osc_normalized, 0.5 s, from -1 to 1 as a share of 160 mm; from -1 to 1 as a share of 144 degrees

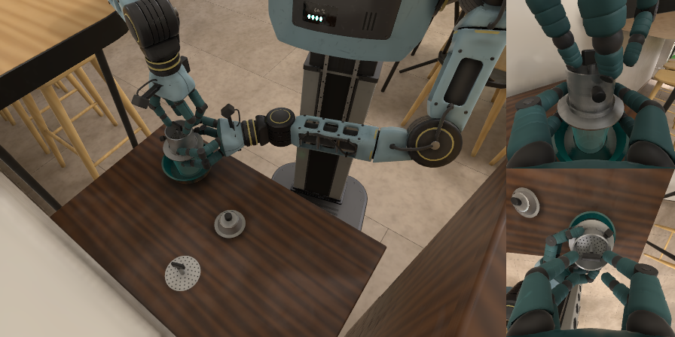R 339 -269 159, 0 0 -100, -15 -99 0, 32, tips 19 -24 131, 19 24 131, -19 24 131, -19 -24 131. L 354 -269 94, 48 -87 -7, -88 -48 0, 52, tips 19 34 131, 19 -34 131, -19 -38 131, -19 38 131. Base. Camera 748 77 654, -54 -25 -80, -36 93 -5

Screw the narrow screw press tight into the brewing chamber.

[0.035, -0.075, -0.005, 0.001, -0.002, 0.311, 0.65, 0.000, 0.046, 0.000, 0.000, -0.047, 0.004, 0.000, -0.044, 0.001, 0.000, 0.051, -0.002, 0.000, 0.000, 0.000, 0.000, 0.000, 0.000, 0.33, 0.000, 0.000, 0.000, 0.000, 0.000, 0.000, 0.000, 0.000, 0.000, 0.000, 0.000, 0.000, 0.000, 0.000, 0.000]
